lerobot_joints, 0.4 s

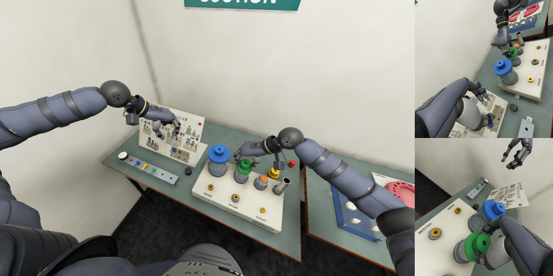R joints 50 40 -58 104 78 -67 -27, 485 -85 951, 1 0 -100, 21 98 0, 34, tips 15 21 124, 24 70 125, 7 70 125, -10 43 56, -22 42 51. L joints 93 72 -91 117 96 -55 -7, 479 240 1081, 0 0 -100, -64 77 0, 34, tips 15 -22 125, 24 -71 125, 7 -71 126, -10 -41 65, -21 -39 60. Torso joints 760. Base. Camera 127 15 1471, 67 13 -73, 19 -98 0
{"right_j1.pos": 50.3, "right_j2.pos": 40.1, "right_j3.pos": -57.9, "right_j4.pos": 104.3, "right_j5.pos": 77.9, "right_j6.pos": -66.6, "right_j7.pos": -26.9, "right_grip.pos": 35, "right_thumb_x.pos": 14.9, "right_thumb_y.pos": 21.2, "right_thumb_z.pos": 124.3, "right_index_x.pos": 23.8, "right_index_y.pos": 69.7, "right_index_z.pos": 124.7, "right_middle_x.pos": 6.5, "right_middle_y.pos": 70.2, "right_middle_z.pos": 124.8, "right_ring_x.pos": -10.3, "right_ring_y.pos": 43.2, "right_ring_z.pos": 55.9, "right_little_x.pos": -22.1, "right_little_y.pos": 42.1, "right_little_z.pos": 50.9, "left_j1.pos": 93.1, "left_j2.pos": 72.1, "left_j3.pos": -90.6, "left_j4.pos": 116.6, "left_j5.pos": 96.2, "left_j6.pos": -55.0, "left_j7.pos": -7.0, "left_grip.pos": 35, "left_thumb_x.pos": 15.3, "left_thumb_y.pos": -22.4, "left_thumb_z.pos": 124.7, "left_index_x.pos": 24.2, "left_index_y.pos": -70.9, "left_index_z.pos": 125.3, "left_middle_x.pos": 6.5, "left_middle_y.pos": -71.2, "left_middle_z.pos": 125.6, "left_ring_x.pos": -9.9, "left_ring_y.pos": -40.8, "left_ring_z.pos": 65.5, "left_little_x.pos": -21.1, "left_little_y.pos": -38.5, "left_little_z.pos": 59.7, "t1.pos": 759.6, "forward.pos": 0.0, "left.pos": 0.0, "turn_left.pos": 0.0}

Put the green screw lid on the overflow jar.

{"right_j1.pos": 42.9, "right_j2.pos": 39.4, "right_j3.pos": -57.1, "right_j4.pos": 117.9, "right_j5.pos": 40.0, "right_j6.pos": -72.0, "right_j7.pos": 30.1, "right_grip.pos": 19, "right_thumb_x.pos": 17.5, "right_thumb_y.pos": 47.6, "right_thumb_z.pos": 116.7, "right_index_x.pos": 21.8, "right_index_y.pos": 58.8, "right_index_z.pos": 122.0, "right_middle_x.pos": 6.0, "right_middle_y.pos": 57.0, "right_middle_z.pos": 120.8, "right_ring_x.pos": -10.4, "right_ring_y.pos": 43.4, "right_ring_z.pos": 55.8, "right_little_x.pos": -21.7, "right_little_y.pos": 42.1, "right_little_z.pos": 50.8, "left_j1.pos": 93.1, "left_j2.pos": 71.8, "left_j3.pos": -90.6, "left_j4.pos": 116.3, "left_j5.pos": 96.2, "left_j6.pos": -55.1, "left_j7.pos": -7.1, "left_grip.pos": 35, "left_thumb_x.pos": 15.4, "left_thumb_y.pos": -22.4, "left_thumb_z.pos": 124.7, "left_index_x.pos": 24.2, "left_index_y.pos": -71.0, "left_index_z.pos": 125.3, "left_middle_x.pos": 6.5, "left_middle_y.pos": -71.2, "left_middle_z.pos": 125.5, "left_ring_x.pos": -9.9, "left_ring_y.pos": -40.4, "left_ring_z.pos": 64.8, "left_little_x.pos": -20.8, "left_little_y.pos": -38.6, "left_little_z.pos": 59.7, "t1.pos": 759.1, "forward.pos": 0.1, "left.pos": 0.0, "turn_left.pos": 0.0}
